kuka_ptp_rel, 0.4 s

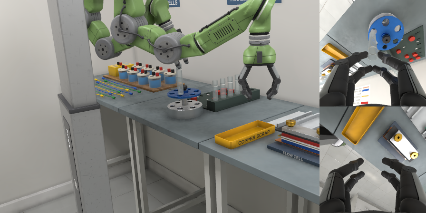R joints 52 -9 63 64 105 164 91, 338 -527 206, 0 0 -100, 79 -61 0, 42, tips 19 -28 146, 18 29 146, -18 29 147, -18 -29 147. L joints -52 -37 63 103 115 143 55, 322 -51 239, 31 -16 -94, 45 90 0, 18, tips 18 17 146, 18 -17 146, -18 -6 142, -18 6 142. Torso joints 845. Base. Camera -345 -1391 508, 36 89 -29, 91 -40 -8

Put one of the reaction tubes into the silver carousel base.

R: PTP_REL {A1 -0.01, A2 -0.11, A3 0.10, A4 0.04, A5 -0.04, A6 0.03, A7 -0.02}
R: GRIP(42.2)
L: PTP_REL {A1 0.75, A2 -1.30, A3 -0.76, A4 1.89, A5 0.70, A6 -0.56, A7 -0.16}
L: GRIP(3.7)
